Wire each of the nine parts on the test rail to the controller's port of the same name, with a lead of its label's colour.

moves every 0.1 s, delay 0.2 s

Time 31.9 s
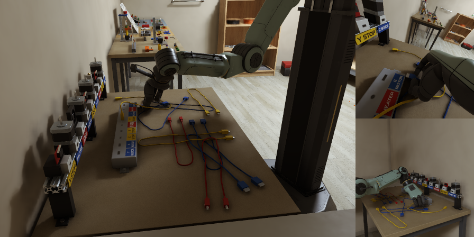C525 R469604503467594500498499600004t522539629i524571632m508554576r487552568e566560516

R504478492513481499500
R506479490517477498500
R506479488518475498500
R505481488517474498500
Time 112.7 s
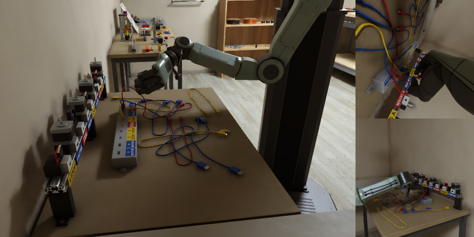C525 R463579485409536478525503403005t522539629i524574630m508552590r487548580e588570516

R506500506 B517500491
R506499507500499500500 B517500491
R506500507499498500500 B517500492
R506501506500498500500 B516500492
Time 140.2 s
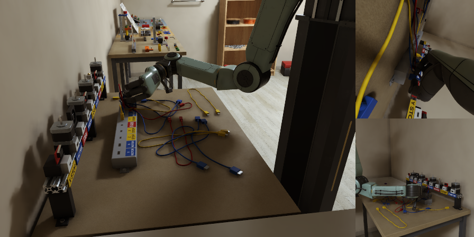C525 R450590491408534482517493402004t522540629i524571632m508554576r487552567e562565477

R500503500
R500504500
R500505500
R500505500
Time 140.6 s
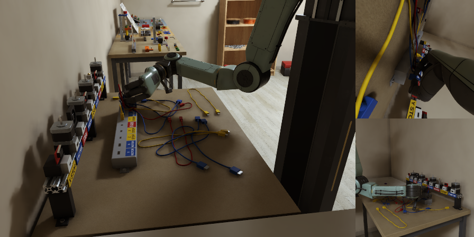C525 R450590490408534482517493402004t522540629i524571632m508554576r487552567e562565477

hold
hold
hold
R499506500
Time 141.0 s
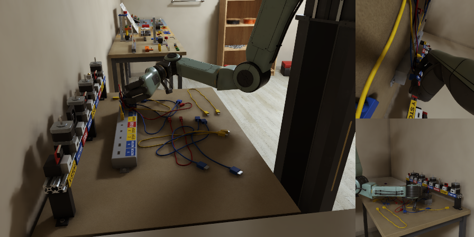C525 R450591490408533482517493402004t521540629i524571632m508554576r487552567e562565477

R499507500
R500508501
R499509501
R499509501
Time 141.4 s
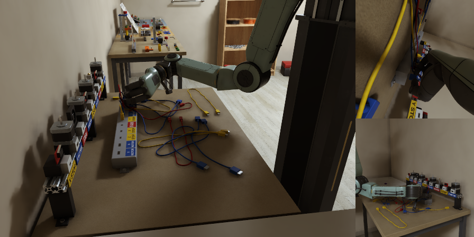C525 R450591490408533482517493402003t521540629i524571632m508554576r487552567e562565477

R499509501
R499508501
R499505501
hold
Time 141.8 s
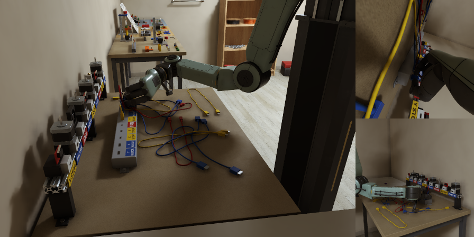C525 R450593490408534482517493402003t520540628i524571632m508554576r487552567e562565477

hold
hold
hold
hold
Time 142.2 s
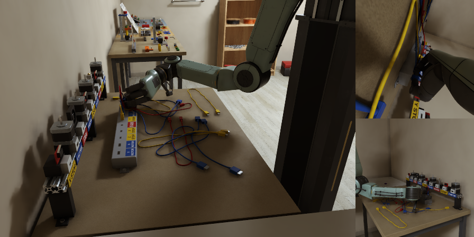C525 R450593491408534482517493402003t520540628i524571632m508554576r487552567e562565477

hold
hold
R499502500t505522488i505478485m500500501r500499501
R499501500t504514493i503486491m500499505r500498504
R499500500t502502498i500499497m500499510r500499506
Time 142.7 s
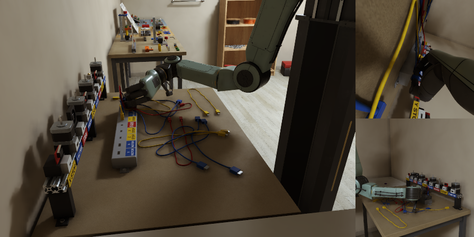C525 R450593491408534482517493402003t520540629i524571632m508554576r487552567e562565477

R499499500t502496500i500505499m500501509r500497509
R500494500503497500500i498506499m500501508r500498508
R500487499506494500500t501496501i499506500m500500503r500499506
R498487499507494500500m500500502
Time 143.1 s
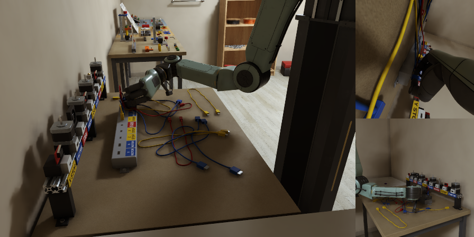C525 R450593491408534481517494402007t522538628i524574630m508553586r487549576e562565477

R497490500506495500500t500499500i500501500m500499501r500500501
R498495500504497500500t500501500i500499500
Rt500501500
Rm500500501
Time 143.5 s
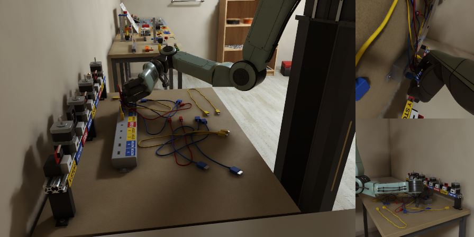C525 R449588490409536477526503403011t522535629i523578630m508553589r487549580e559564479

Ri500499500
Rt500504500i501495500
hold
Ri501495500
Ri500495500
